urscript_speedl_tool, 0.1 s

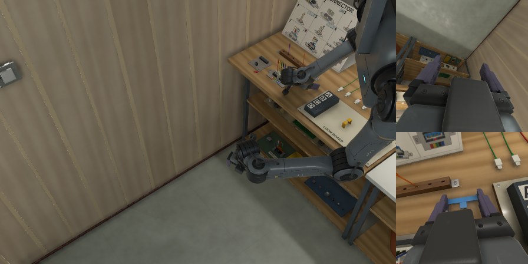R 475 1471 1530, 65 62 44, 57 -1 -82, 68. L 93 1360 946, -6 95 29, -84 -21 50, 94. Base. Camera 1496, -4 76 64, 100 6 0

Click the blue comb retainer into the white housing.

speedl(in_tool([0.044, -0.042, -0.052, 0.01, -0.42, -0.01]), a=5) # right
rq_move(96) # right
speedl(in_tool([0.000, 0.000, 0.000, 0.00, 0.00, 0.00]), a=5) # left
rq_move(0) # left
set_base([0.000, 0.000, 0.00])
